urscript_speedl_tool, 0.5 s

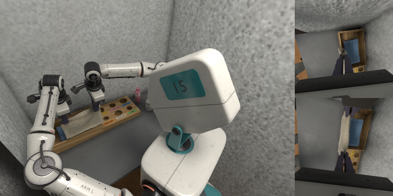R -243 632 624, -14 98 15, -55 -21 81, 5. L -368 631 535, -15 98 15, -56 -21 80, 6. Base. Camera 1666, 3 66 75, 100 -4 0

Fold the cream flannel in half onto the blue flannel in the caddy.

speedl(in_tool([0.000, 0.000, 0.000, 0.00, 0.00, 0.00]), a=5) # right
rq_move(251) # right
speedl(in_tool([0.000, 0.000, 0.000, 0.00, 0.00, 0.00]), a=5) # left
rq_move(240) # left
set_base([0.000, 0.000, -0.002])
